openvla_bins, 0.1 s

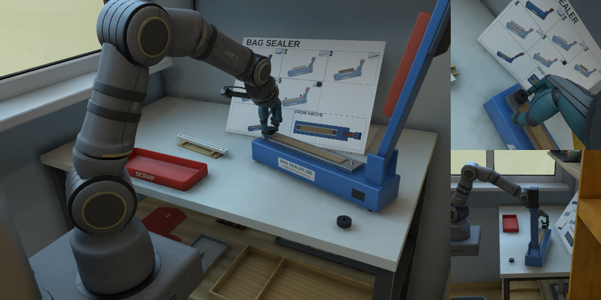R 116 -47 992, 7 90 44, 53 -40 75, 26, tips 13 13 104, 12 67 106, 5 36 62. Base. Camera 484, -7 -90 -43

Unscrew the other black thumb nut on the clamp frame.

129 126 129 128 135 131 81 128 128 128 128 128 128 128 128 128 128 128 128
